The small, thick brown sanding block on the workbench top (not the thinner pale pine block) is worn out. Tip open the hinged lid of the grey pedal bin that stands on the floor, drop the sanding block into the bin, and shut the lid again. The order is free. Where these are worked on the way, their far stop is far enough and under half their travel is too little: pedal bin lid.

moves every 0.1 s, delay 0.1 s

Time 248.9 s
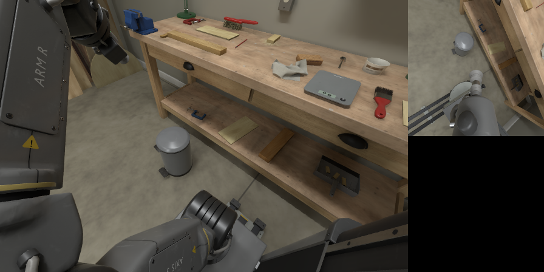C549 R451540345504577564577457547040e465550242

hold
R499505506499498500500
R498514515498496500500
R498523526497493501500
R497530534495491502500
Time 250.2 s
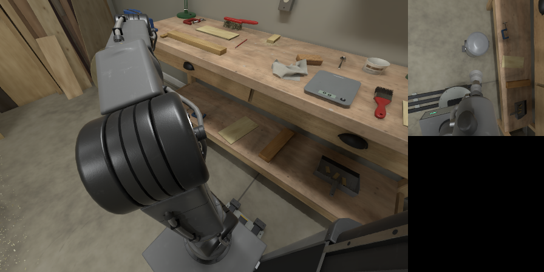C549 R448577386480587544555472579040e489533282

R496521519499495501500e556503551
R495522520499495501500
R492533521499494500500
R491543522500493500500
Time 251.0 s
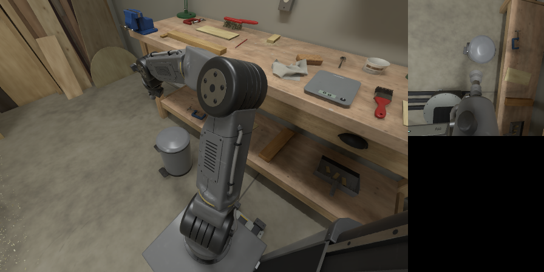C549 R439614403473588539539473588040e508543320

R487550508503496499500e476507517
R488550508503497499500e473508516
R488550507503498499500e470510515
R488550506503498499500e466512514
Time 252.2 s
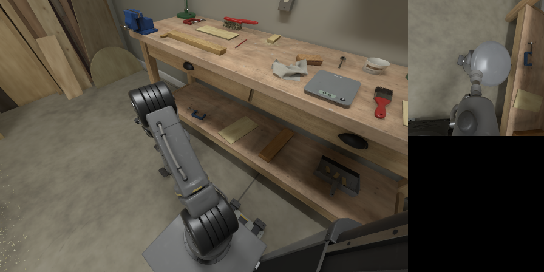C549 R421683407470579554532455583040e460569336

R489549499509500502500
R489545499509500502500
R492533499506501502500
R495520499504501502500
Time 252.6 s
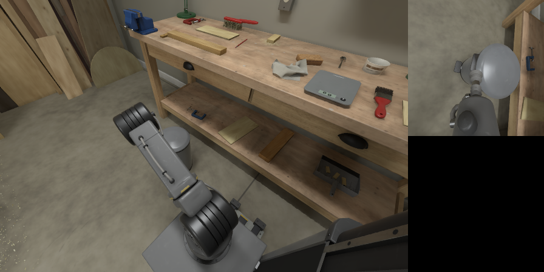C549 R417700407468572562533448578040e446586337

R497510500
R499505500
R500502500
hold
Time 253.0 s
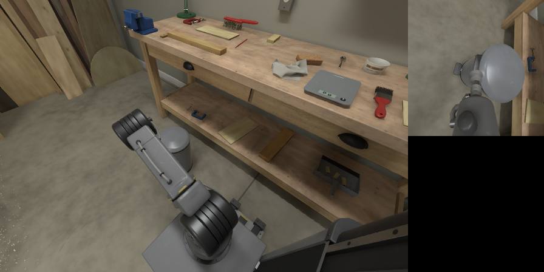C549 R416702407467571563534447578040e445590337

hold
R500510502504502500500
R500521504507504501500
R499530505509506502500e477540488
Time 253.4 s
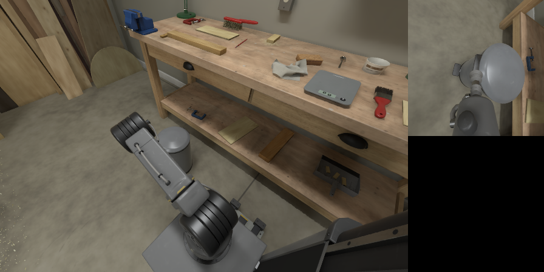C549 R416708408469566569538442572040e441596335

R500535506511508502500
R499539507513508502500
R500539508513509502500
R500536508513508502500
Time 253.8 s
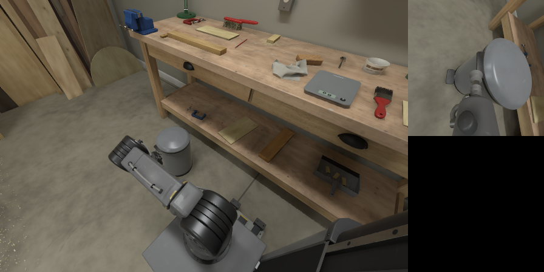C549 R416723411476553581546433558040e433620329

R500531509512507502500
R502521511509506501500
R503512513507504499500
R502506514506503499500e507522499
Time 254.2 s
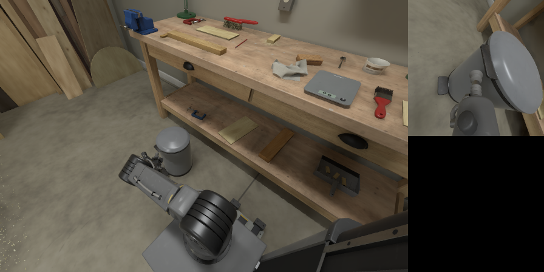C549 R416733416483541590551426543040e436638328

R503502513505503499500
R503492510503502499500
R504482508502501498500
R504477506501500498500
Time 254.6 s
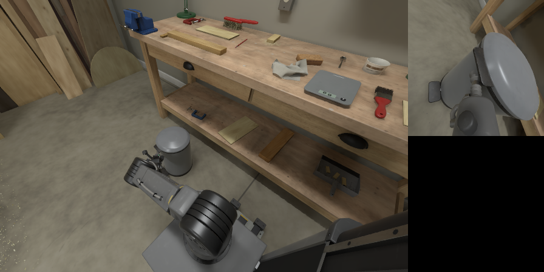C549 R418730420487536592551423538040e436639328

R505475505500499498500
R506473506499499498500
R507472508
R510467511499500499500e497469502
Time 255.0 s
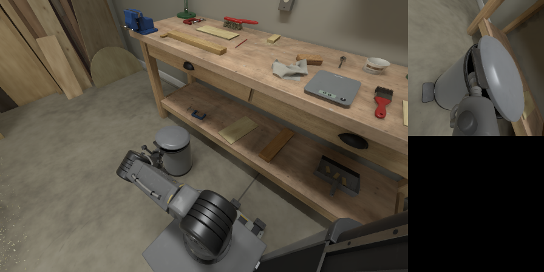C549 R420718423486537592549422539040e434627329

R514462513499500498500e498466502
R517459517498499498500
R520460520498499498500
R524462522
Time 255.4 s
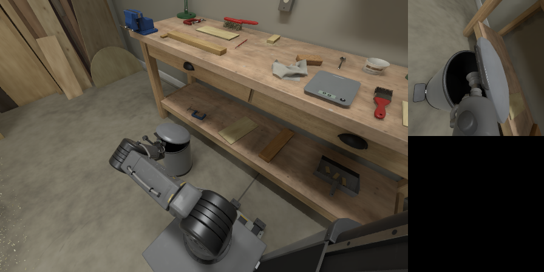C549 R428699430487539591546421541040e435612332

R524462523499500498500
R526464524499501498500e515472511
R527467524499501498500e515477510
R529471526499501498500
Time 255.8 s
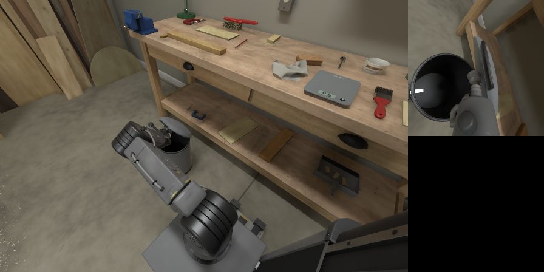C549 R438685439489541591544420541040e442599337

R530474528498501498500
R528479527497500498500
R527484525497500498500
R527487525496500497500
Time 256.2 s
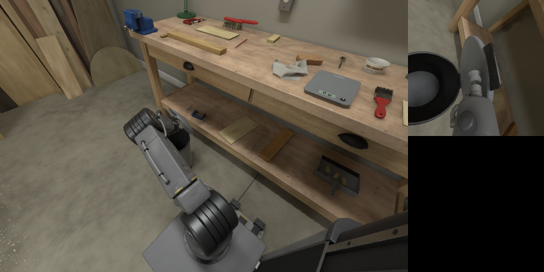C549 R451676451491544589542420544040e453593345

R526490525496500497500
R526492524496500497500e525500515
R524495522496500498500e524502514
R519498517497500498500
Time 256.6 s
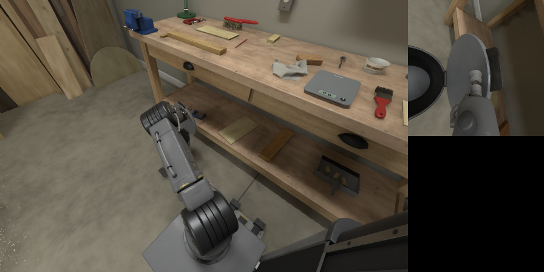C549 R463672462493550586538422549040e464592351

R512497511498499499500
R503487501496498500500
R498475492493497500500
R495464486490496500500
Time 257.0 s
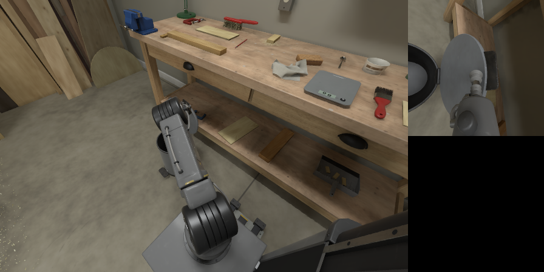C549 R465665462491558581536426557040e472586353

R493456483488495500500
R492451482487494500500
R492449482487494500500
R492449481487494500500
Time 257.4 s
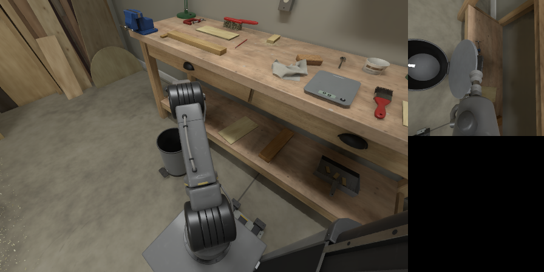C549 R462646455486570570531436570040e488568347

R491452482487494501500
R493460485489495501500
R495471489491496500500
R497485494e509498498
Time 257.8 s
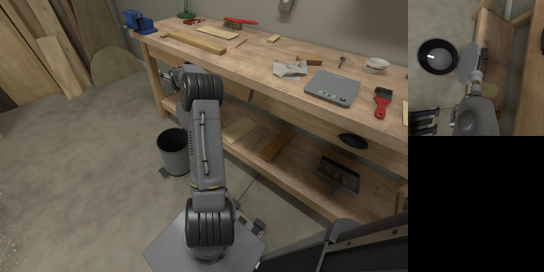C549 R459627448481580557525448582040e495560342

Re506501501
hold
hold
R500500500
R500498500
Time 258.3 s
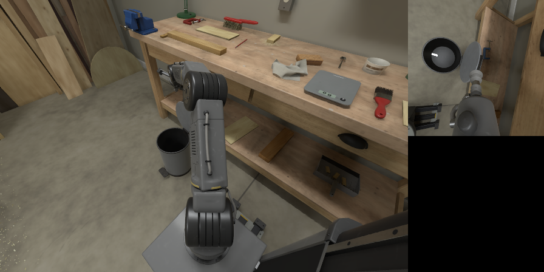C549 R459627448481581556525449582040e497560342

R500493500e500493500
R500488500e500487501
R500484500e500483501
R500481500e500481500
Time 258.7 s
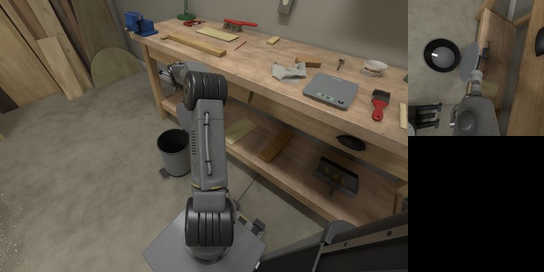C549 R459627448481581556525449582040e497560342

R500477500e500479499
R500475500e500479499
R500477500e500480500
R500480500e500480500
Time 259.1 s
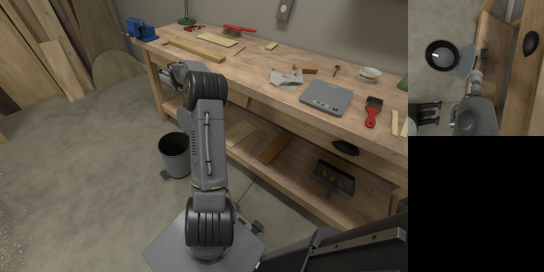C549 R459625448481581556525449582040e497561342

R500481500e500480500
R500480500e500480500
R500481500e500481500
R500482500e500482501
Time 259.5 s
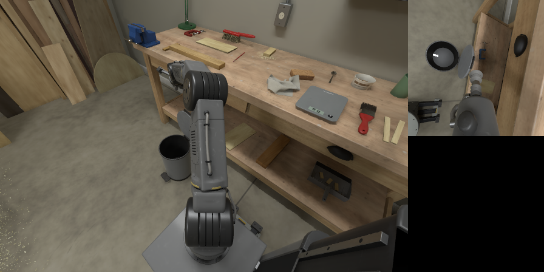C549 R459625448481580556525449582040e497560342

R500482500e500482501
R500482501e499481500
R500480500e499480500
R500480500e500480500
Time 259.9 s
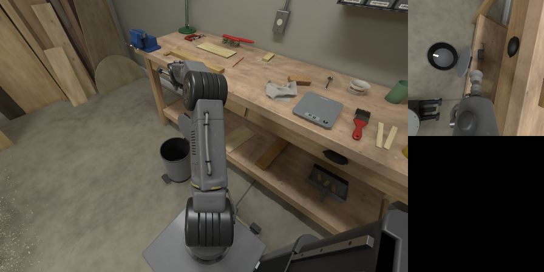C549 R459625448481580556525449582040e497560342

R500480500e500480500
R500480500e500480500
R500480500e500480500
R500481500e500480500
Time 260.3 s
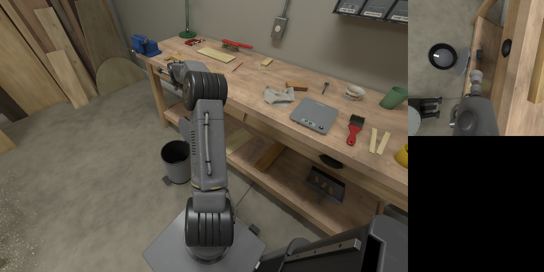C549 R459625448481580556525449582040e497561342

R500480500e500480500
R500480500e500480500
R500480500e500480500
R500480500e500480500
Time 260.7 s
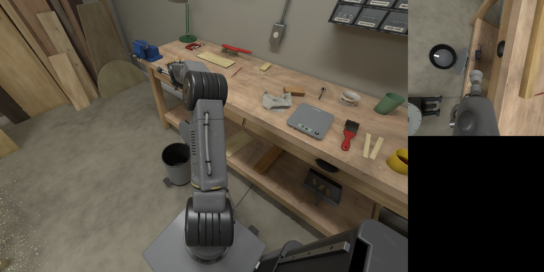C549 R459625448481580556525449582040e497560342

R500480500e500480500
R500481500e500480500
R500483500e500481501
R500487500e500482502
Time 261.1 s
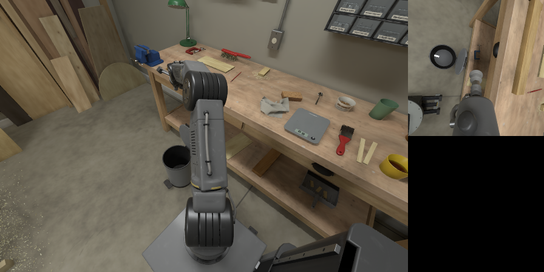C549 R459626448481580556525449582040e497560342

R500491500e500488501
Re500495500
hold
hold
B500498500
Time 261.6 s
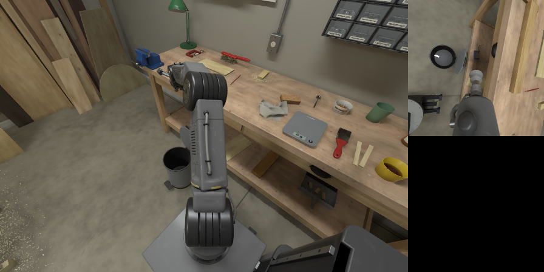C549 R459627448481581556525449582040e497560342

B500488500
B500473500
B500459499
B500450499
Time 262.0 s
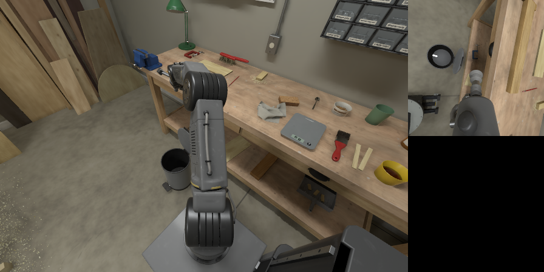C549 R459627448481580556525449582040e497560342

B500445499
B500445500
B500450500
B500460499
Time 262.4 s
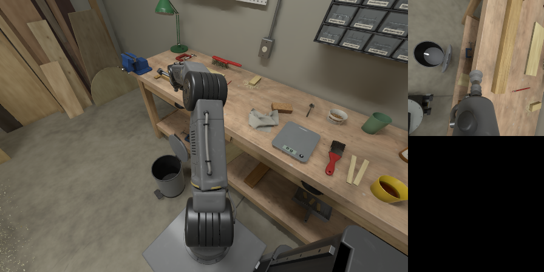C549 R459627448480581556525449582040e497560342

B500473499
B500488500
B500498496
B500502486
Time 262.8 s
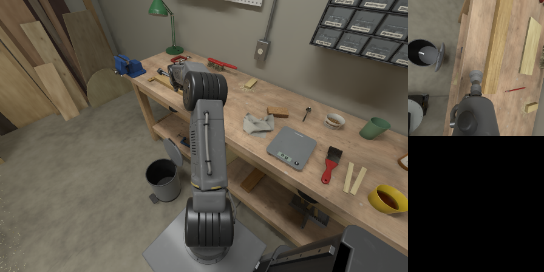C549 R459627448480580556525449582040e497560342

B500501473
B500500461
B500499452
B500499443
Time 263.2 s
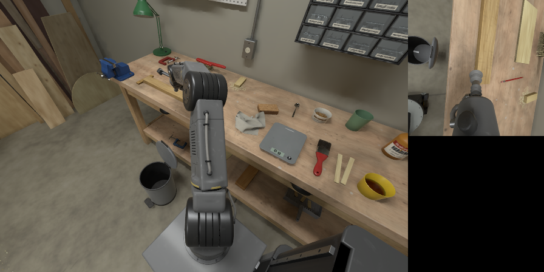C549 R459627448481580556525449582040e495560342

B500499436
B500500430
B500500427
B500500425
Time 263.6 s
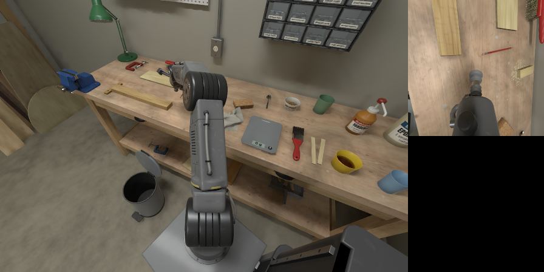C549 R459627448481581556525449582040e497560342

B500500425
B500500427
B500500432
B500500438
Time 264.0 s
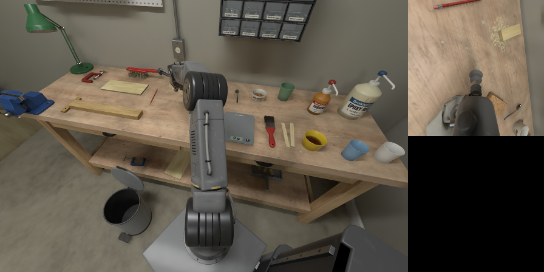C549 R459627448480581556525449582040e497560342

B500500446
B500500456
B500500466
B500500477
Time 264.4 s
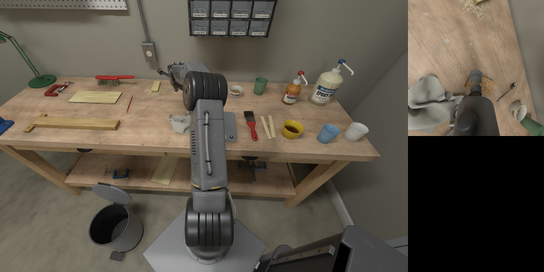C549 R459627448480580556525449582040e497560342

B500500489
hold
hold
R503503504498499497500 B500500500
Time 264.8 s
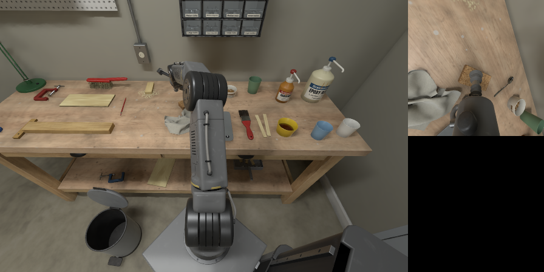C549 R459627448480580556525449582040e497560342

R507507509496497494500
R510511513494496492500
R511514514492495491500
R511517512491494492500
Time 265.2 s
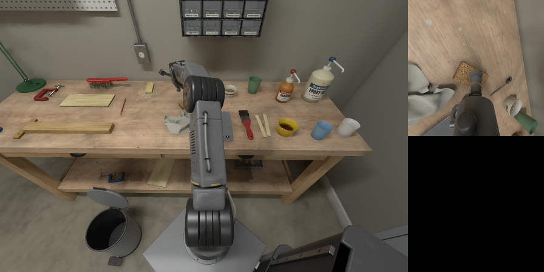C549 R463632454488588546513456589040e496569349

R510518509491495493500
R508513505493496495500
R504509503496498497500
R503505501498499499500
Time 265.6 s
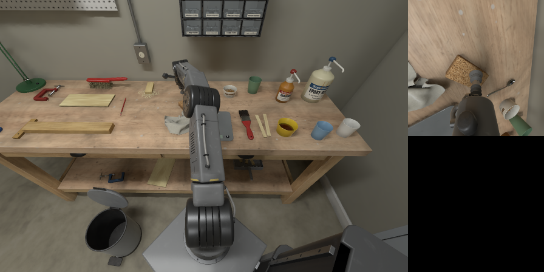C549 R466637456491592537506463593040e494579354

hold
R501501500
hold
hold
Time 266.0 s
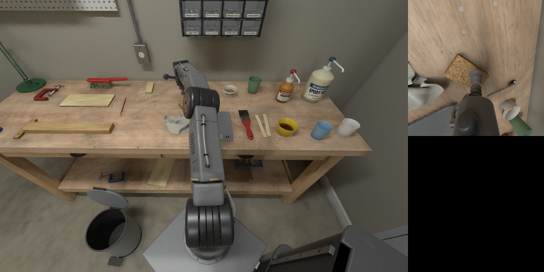C549 R467638456491593536506464593040e494579355

hold
R502503498497499499460
R504508495493498498500
R505512494491498497500
R506513492490497496500
